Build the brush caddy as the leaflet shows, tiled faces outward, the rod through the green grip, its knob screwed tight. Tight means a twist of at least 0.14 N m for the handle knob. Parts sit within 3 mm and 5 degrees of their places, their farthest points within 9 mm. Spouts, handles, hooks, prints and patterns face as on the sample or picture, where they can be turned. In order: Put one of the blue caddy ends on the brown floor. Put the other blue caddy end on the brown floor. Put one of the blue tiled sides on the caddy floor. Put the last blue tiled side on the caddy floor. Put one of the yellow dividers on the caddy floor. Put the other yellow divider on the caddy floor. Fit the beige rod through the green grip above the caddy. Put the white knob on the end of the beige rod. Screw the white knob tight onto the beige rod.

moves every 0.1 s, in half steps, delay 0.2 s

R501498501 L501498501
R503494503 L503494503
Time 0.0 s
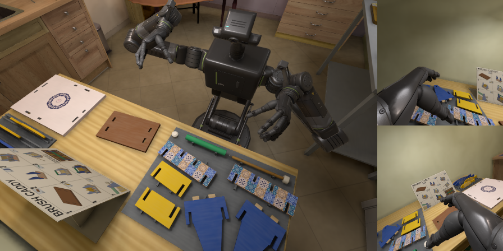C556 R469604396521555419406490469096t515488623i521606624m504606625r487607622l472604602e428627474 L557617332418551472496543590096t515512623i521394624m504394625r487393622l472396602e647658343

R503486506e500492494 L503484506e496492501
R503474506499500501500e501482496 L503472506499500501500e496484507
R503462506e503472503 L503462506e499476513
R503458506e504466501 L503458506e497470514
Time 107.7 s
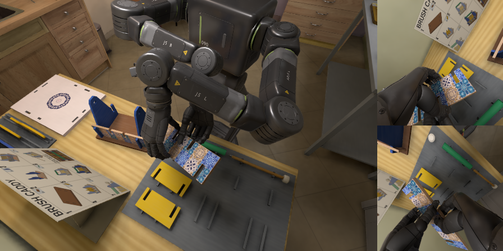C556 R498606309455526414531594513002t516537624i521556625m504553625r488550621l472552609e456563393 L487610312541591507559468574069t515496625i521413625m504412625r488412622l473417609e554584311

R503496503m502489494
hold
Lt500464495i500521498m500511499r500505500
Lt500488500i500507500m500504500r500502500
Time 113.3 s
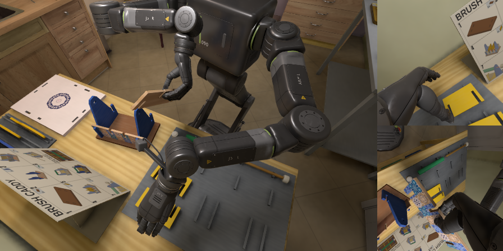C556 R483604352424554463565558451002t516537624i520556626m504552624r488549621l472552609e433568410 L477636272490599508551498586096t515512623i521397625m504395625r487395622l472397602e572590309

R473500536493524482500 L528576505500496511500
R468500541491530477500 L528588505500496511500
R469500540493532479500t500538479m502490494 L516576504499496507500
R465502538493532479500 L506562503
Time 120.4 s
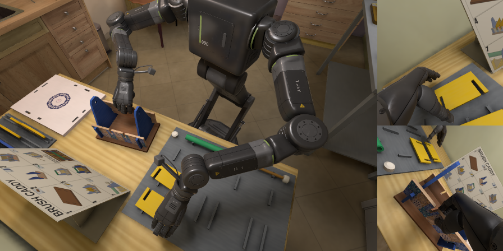C556 R435652375482598504495503400002t514537624i520556626m502552624r488549620l472552609e416605471 L483659272483598508549502587096t515512623i521397625m504395625r487395622l472397602e578601311

hold
hold
hold
hold
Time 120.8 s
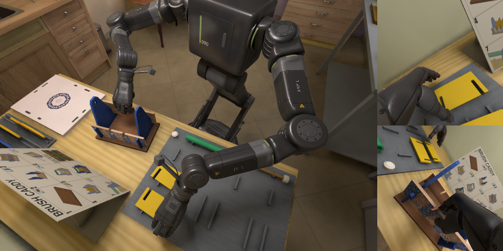C556 R434652375482598504495503400002t514537624i520556626m501552624r487549620l472552609e416605471 L482659272483598508549502587096t515512623i521397625m504395625r487395622l472397602e578601311

hold
R499496504500500494500
R497492506
R497488506499500493500m504487493r501497499
R500486503499500493500
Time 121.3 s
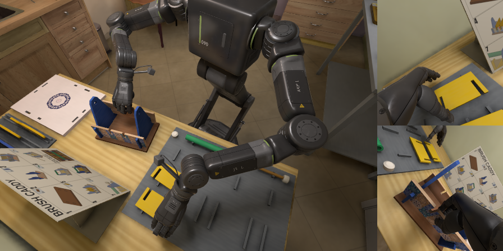C556 R434652375484599504495503400002t514537624i520556626m501552624r487549620l472552609e416605472 L482659272483598508549502587096t515512623i521397625m504395625r487395622l472397602e578601311

R500490503499500496500
hold
R501496501
hold
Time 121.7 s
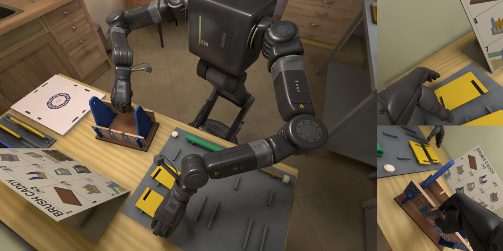C556 R434650376487599503495503400002t514537624i520556626m501552624r488549621l472552609e416604473 L482659272483598508549502587096t515512623i521397625m504395625r487395622l472397602e578601311

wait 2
R501498501
R501502501
R501506501
R501510501
R501510501
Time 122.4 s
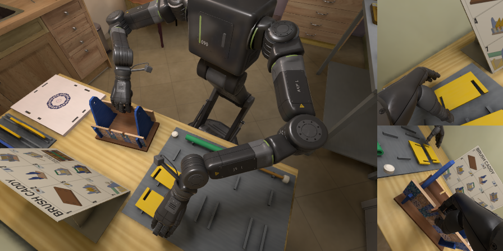C556 R433651376487599503495503400002t514537624i520555626m501552624r488549621l472552609e416604473 L482659272483598508549502587096t515512623i521397625m504395625r487395622l472397602e578601311

R503510503t498537481i499475487m504486492
R503510503
R503510503
R503510503
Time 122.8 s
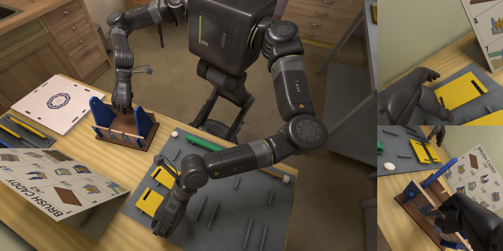C556 R433653376487599503496503400002t514536624i520555626m502552624r488550621l472552609e416605473 L482659272483598508549502587096t515512623i521397625m504395625r487395622l472397602e578601311

R501510501
R501510501
R503510503
R503510503
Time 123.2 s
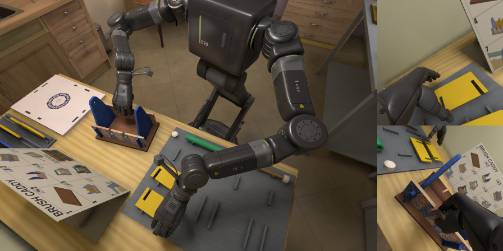C556 R433656376487599503495503400002t514536624i520555626m503552624r488550621l472552609e417606474 L482659272483598508549502587096t515512623i521397625m504395625r487395622l472397602e578601311

R501510501
R501510501
R503510503
R503512503
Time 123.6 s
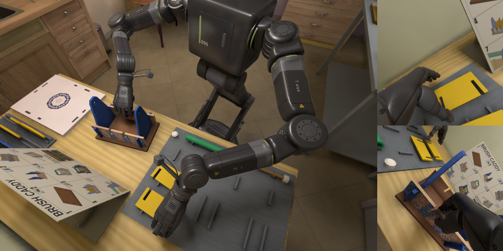C556 R433658376487599503495503400002t514536624i520555626m503552624r488549621l472552609e417607474 L482659272483598508549502587096t515512623i521397625m504395625r487395622l472397602e578601311

R501514501
R501512501
R501516501
R501520501
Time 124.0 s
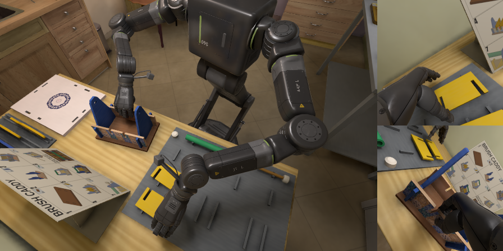C556 R434659376487599503495502400002t514536624i520555626m503552624r488549621l472552609e418608474 L482659272483598508549502587096t515512623i521397625m504395625r487395622l472397602e578601311

R500498503
R500498503t507541476i499477488m502491495r501496498
hold
hold
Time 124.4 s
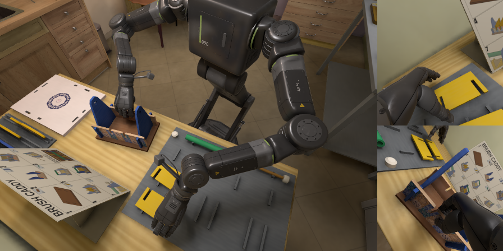C556 R434659376487599504495503400002t514536624i520555626m503552624r488549621l472552609e418608473 L482659272483598508549502587096t515512623i521397625m504395625r487395622l472397602e578601311

hold
hold
R501498501t504539477i499475487m501489494
hold
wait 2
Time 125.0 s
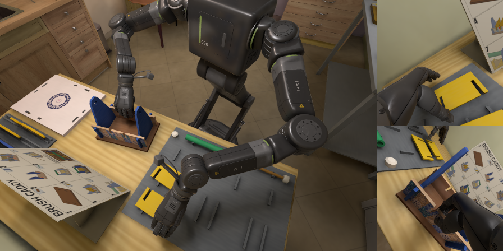C556 R434659376487599503496503400002t516537624i520556626m504553624r488550621l472552609e418608474 L482659272483598508549502587096t515512623i521397625m504395625r487395622l472397602e578601311

hold
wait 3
Rt502532484i499480491m500490495r500496498 L504522501t500496501i500501500m500502500r500501500
R501498501500500500500t500513495i500492497m500496498r500499499 L506544500t500493502m500501500r500504500l501503502
Rt499500500i499500500m500501500r500501500 L504550501t500485503i500504501m500503500
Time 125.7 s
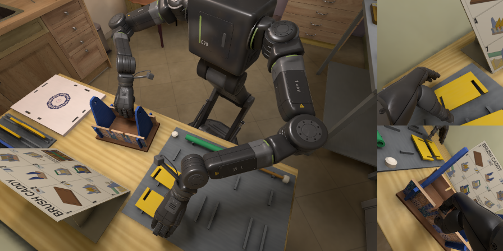C556 R434659376487599503496503400002t516537624i521556626m505553624r488550621l472552609e418608474 L482659272483598508549502587096t515511623i521397625m504395625r487395622l472397602e578601311

R504496501t499499500i497501500r500502500l500502500 L499538501t500497501i500497499m500501500l500502501
R501480501t499499500i499502500m500502500r500502500l500503500 L499522504t500492501i500499499m500503500
R500458503t500499500m500502500r500502500l500503500 L500506503t500506498i500494498
R500434503t499496499i499505499m500505499r500506500l500506500 Lt501500500i500496499
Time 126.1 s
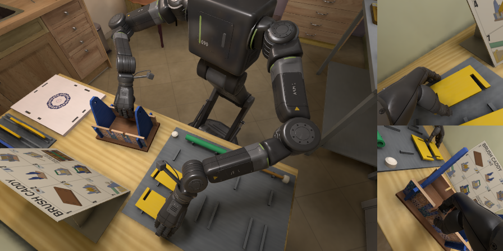C556 R434659376487599504496503400007t517535624i521558626m505555625r488551621l472553609e418608474 L482669272483598508549501587087t515502626i521403627m504397625r487398622l472399604e577605312

R501420501t499490500i499509499m500511500r500515501l500514500 Lt500507498
R501422501t499487500i500513499m499515501r500513500l500514500 Lt500504499
R501430501r500510500l500511500
R500446500t500495500i501505500r500509500l501509500
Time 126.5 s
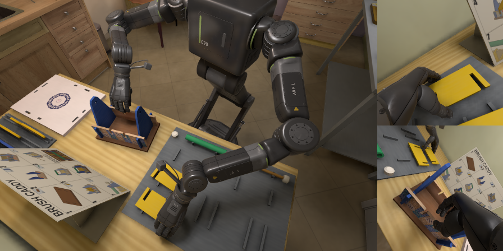C556 R434645376487599503496503400021t516528624i520565625m506563624r488562621l472563609e416603473 L482669272483598508549502587090t515505625i521400626m504399625r487398622l472399604e577606312

R500460500 L501498501
R501478501
Rr500501500 L501498501
hold
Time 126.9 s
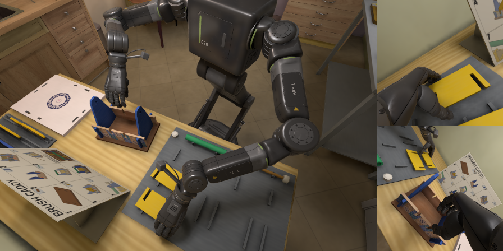C556 R433635376487599503496503400036t515521624i521573625m505572626r488573621l473574609e415599472 L482670272483598508549502587093t515507624i521399626m504399625r487398622l472399604e577606312

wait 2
Lt500496500m500503500r500502500l500498499
Lt500494500i500502499m500505500r500504500l501500500
Lt500494500m500505500
Lt500494500i500503499m500505500r500504500l500501501
Lt500494500i500505500m500505500r500504500
Lt500494500i500506500m500505500r500504500
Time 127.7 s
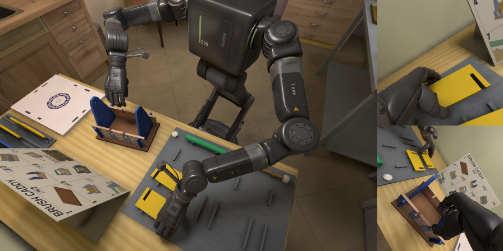C556 R433635376487599503496503400037t515521624i521573625m505572626r488573621l473575609e415599472 L482670272483598508549502587084t515501624i521402625m504404625r487402622l472398604e577606312

Lt500494500i500506500m500505500r500504500l500503501
Lt500499500i500505500m501500500r500504500l500504502
Li500506500r500504500l500502501
Lt500489501m500503500r500507500l500503502
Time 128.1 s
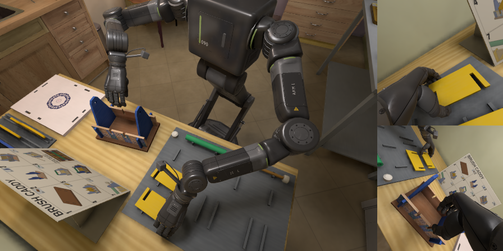C556 R434635376487599503496503400037t515521624i521573625m505572626r488573621l473575609e415599472 L482670272483598508549502587073t515496624i521408625m504408625r487407622l472400605e577606312

Lt501470498i500513501m500508500r500505500l501507503
Lt503453491i500521499m500512499l501510503
Lt503451488i500525498m500513498r501505500
Lr501506500
